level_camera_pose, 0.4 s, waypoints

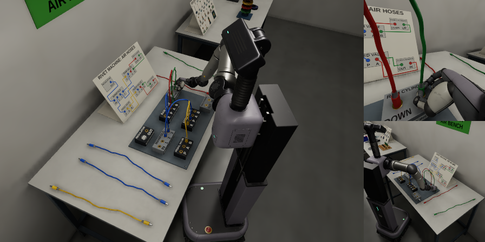R -2 1068 1197, -70 67 -23, -33 -3 94, 3, tips 18 28 91, 15 48 91, 5 38 52, -8 37 46. Base. Camera 1118, 3 76 65, 100 -4 0
R499767549430567477467497594003t500500500i500500500m500500500r500500500 B500500500

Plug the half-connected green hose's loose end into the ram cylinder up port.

R500769548434567468455499589000t501526480i506477481m500500499
